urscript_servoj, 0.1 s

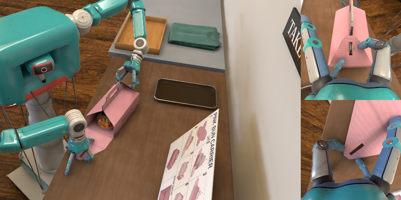R joints 66 32 -67 93 71 -89 55, 450 -102 0, 0 0 -100, 96 28 0, 39, tips 0 -27 111, 94 0 110, 0 26 111, -92 0 112. L joints 57 102 -81 129 -24 27 -135, 345 268 120, 22 -79 -57, -58 -58 58, 48, tips 0 31 113, 95 0 110, 0 -30 111, -95 0 109. Torso joints 403. Base. Camera 1077 -527 975, -44 61 -66, 77 63 8
servoj([1.1549, 0.5626, -1.1725, 1.6282, 1.2328, -1.5568, 0.9586]) # right
rq_move(176) # right
set_thumb([0.000, -0.027, 0.111]) # right
set_index([0.094, 0.000, 0.110]) # right
set_middle([0.000, 0.026, 0.111]) # right
set_ring([-0.092, 0.000, 0.112]) # right
servoj([0.9911, 1.7818, -1.4210, 2.2581, -0.4182, 0.4733, -2.3641]) # left
rq_move(158) # left
set_thumb([0.000, 0.031, 0.113]) # left
set_index([0.095, 0.000, 0.110]) # left
set_middle([0.000, -0.030, 0.111]) # left
set_ring([-0.095, 0.000, 0.109]) # left
set_torso([0.403])
set_base([0.000, 0.000, 0.0000])

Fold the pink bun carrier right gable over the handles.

servoj([1.1648, 0.5715, -1.1561, 1.6435, 1.2527, -1.5712, 0.9631]) # right
rq_move(206) # right
set_thumb([0.000, -0.023, 0.110]) # right
set_index([0.090, 0.000, 0.114]) # right
set_middle([0.000, 0.020, 0.109]) # right
set_ring([-0.087, 0.000, 0.116]) # right
servoj([0.9920, 1.7812, -1.4217, 2.2586, -0.4212, 0.4711, -2.3607]) # left
rq_move(156) # left
set_thumb([0.000, 0.032, 0.114]) # left
set_index([0.096, 0.000, 0.109]) # left
set_ring([-0.097, 0.000, 0.108]) # left
